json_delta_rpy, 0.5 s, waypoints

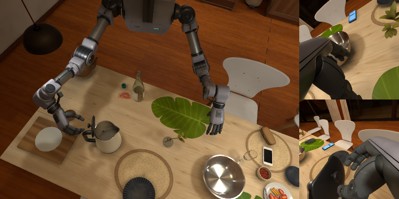R 725 -272 291, -13 75 -65, 98 20 3, 42, tips 15 18 125, 23 75 125, 5 75 125, -13 74 122, -34 76 110. L 594 424 175, 0 0 -100, -100 0 0, 96, tips 15 12 123, 26 -105 124, 5 -106 125, -16 -106 122, -40 -102 103. Base. Camera 1092 48 1250, -50 1 -87, -9 99 6

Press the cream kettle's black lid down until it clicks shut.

{"right": {"position": {"x": -3.8, "y": 26.6, "z": -11.5}, "rotation": {"roll": 0.1, "pitch": 0.0, "yaw": -0.1}, "grip": 0.32, "thumb": {"thumb_x": -0.1, "thumb_y": 4.3, "thumb_z": -0.2}, "index": {"index_x": -0.2, "index_y": -2.8, "index_z": 0.0}, "middle": {"middle_x": 0.0, "middle_y": -2.0, "middle_z": 0.0}, "ring": {"ring_x": 0.1, "ring_y": -2.4, "ring_z": 0.0}, "little": {"little_x": 0.4, "little_y": -3.1, "little_z": 0.0}}, "left": {"position": {"x": -0.4, "y": 0.6, "z": 0.0}}, "base": {"forward": 0.0, "left": 0.1, "turn_left": 0.0}}
